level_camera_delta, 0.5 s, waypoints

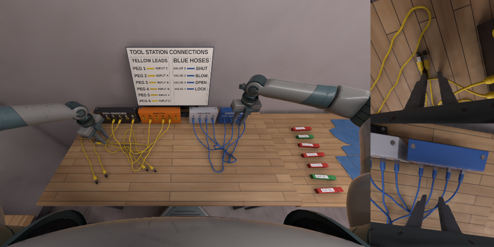R 296 586 455, 0 100 0, 100 0 0, 30. L -491 683 406, 2 100 1, 18 -1 98, 28. Base. Head 0 52. Camera 703, 0 79 61, 100 0 0

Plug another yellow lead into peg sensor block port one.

R500499500500500500500 L493507496499500502502 B500500500
